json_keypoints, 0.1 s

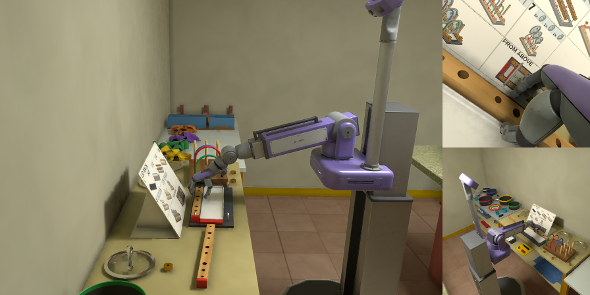R 673 59 896, 10 0 -100, 99 -4 10, 43, tips 15 18 122, 24 76 123, 7 76 123, -8 32 78, -18 32 70. Base. Camera 635 1809 1659, -3 -96 -29, -100 3 2
{"arm": {"points": [661.6, 59.8, 1015.5, 641.9, 60.5, 893.0, 704.3, 58.2, 899.0], "thumb": [14.8, 18.5, 121.7], "index": [23.8, 76.3, 122.7], "middle": [6.9, 76.2, 122.9], "ring": [-8.3, 31.6, 78.2], "little": [-17.7, 32.0, 69.9]}, "base": [0.0, 0.0, 0.000]}

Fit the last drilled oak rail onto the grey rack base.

{"arm": {"points": [652.8, 59.5, 1022.9, 640.4, 60.6, 899.5, 702.7, 58.2, 909.3], "thumb": [15.0, 19.0, 121.7], "index": [24.1, 75.6, 122.7], "middle": [6.8, 76.3, 122.9], "ring": [-8.3, 31.5, 77.7], "little": [-17.5, 32.1, 69.9]}}
